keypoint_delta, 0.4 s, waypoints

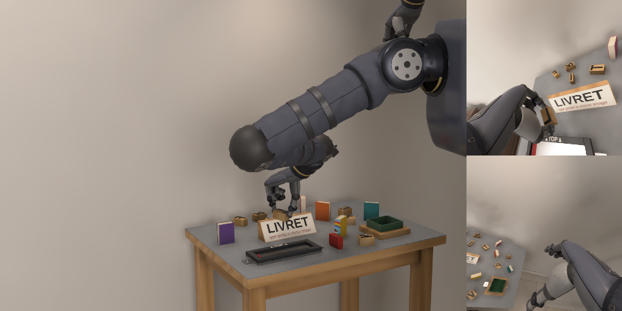R 435 38 1528, 0 100 0, -15 0 99, 96, tips 15 -12 123, 21 106 124, 4 106 125, -13 107 122, -28 104 102. L 117 441 1442, -8 99 6, 76 10 -65, 21, tips 15 -22 124, 15 -71 125, 6 -45 63, -10 -43 56, -22 -42 51. Camera 1340, -1 20 98, 100 3 0

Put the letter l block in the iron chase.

R500500499500501501500501501 L548510453485499517523501511t501483496i501517496m500500501r500501500l501500500
